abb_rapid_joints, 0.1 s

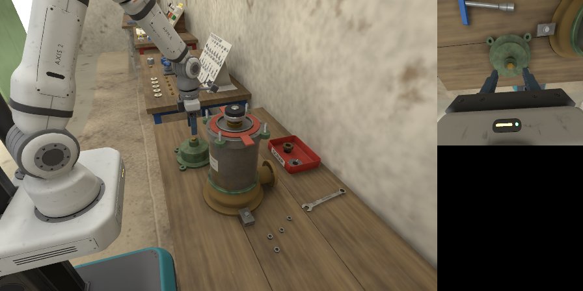R joints -32 22 122 0 36 30, 425 233 139, -1 0 -100, 3 -100 0, 54. Torso joints 434. Base. Camera 328 -515 582, 21 79 -58, 96 -26 -2
MoveAbsJ [-32.5,22.3,121.9,0.1,36.1,30.4], vmax, fine, tool0;
g_MoveTo 53.9;
Set_torso [434.4];
Set_base [0.0,0.0,0.0];

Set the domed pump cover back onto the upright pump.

MoveAbsJ [-32.4,22.9,122.1,0.2,35.2,30.3], vmax, fine, tool0;
Set_base [-0.1,0.0,0.0];
